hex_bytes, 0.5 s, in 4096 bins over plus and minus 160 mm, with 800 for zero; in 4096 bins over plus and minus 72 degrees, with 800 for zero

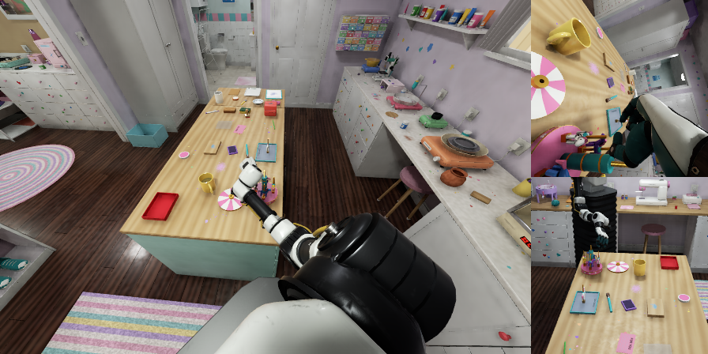R -63 633 629, 34 82 46, -63 -17 76, 9, tips 17 30 106, 18 65 107, 6 43 74, -10 40 66, -21 39 60. Base. Head -44 47. Camera 803, 0 73 69, 100 0 0

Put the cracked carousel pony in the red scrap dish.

7C57A98BF8867EF73BE70800800800800800800800800800800800800800800800800800800800800
